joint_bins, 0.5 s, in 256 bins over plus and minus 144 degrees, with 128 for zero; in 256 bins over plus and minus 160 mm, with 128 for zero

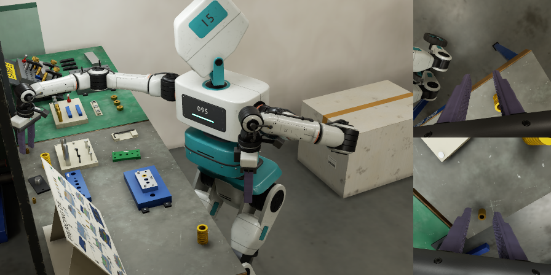R joints 95 67 -90 55 -101 89 -118, 493 -647 878, 5 -19 -98, 96 28 0, 40. L joints 139 72 -111 114 114 -108 -14, 350 350 1018, 0 0 -100, 84 55 1, 39. Torso joints 273. Base. Camera 1433 1108 1994, -66 -56 -51, -64 77 -2

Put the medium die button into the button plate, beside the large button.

128 128 128 128 128 128 128 1 128 128 128 128 128 128 128 79 128 128 128 128
